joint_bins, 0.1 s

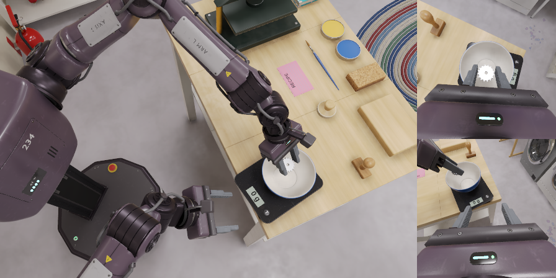R joints 88 21 -78 99 -64 -34 -54, 582 79 159, 64 38 -67, 51 -86 0, 69. L joints -53 145 34 80 -30 23 -60, 689 260 122, 45 -21 -87, -42 -91 0, 40. Torso joints 674. Camera 604 -41 935, -17 33 -93, 93 37 -4

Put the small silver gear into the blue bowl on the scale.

128 128 128 128 128 128 128 161 126 128 128 127 129 127 128 1 128
